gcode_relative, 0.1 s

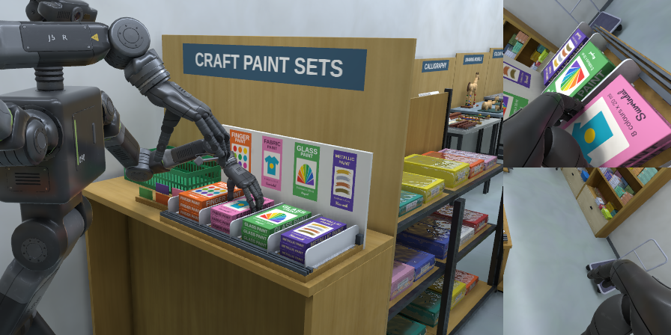R 383 -327 404, 0 0 -100, 100 0 0, 96, tips 15 -12 123, 21 106 124, 4 106 125, -13 107 122, -28 104 102. L 446 319 82, 11 11 -99, -75 66 -1, 96, tips 16 8 124, 21 -104 125, 4 -102 125, -13 -102 122, -28 -98 106. Base. Camera 515 -1161 613, -3 96 -26, 100 3 2

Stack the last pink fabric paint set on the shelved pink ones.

T2 G91 G1 X-0.1 Y0.1 Z-1.0 A0.0 B0.0 C0.0 S81.6
T2 M100 (thumb) -1.0 11.8 -0.9
T2 M100 (index) 0.2 -6.2 -1.0
T2 M100 (middle) 0.0 -2.1 -0.7
T2 M100 (ring) 0.1 -1.1 0.7
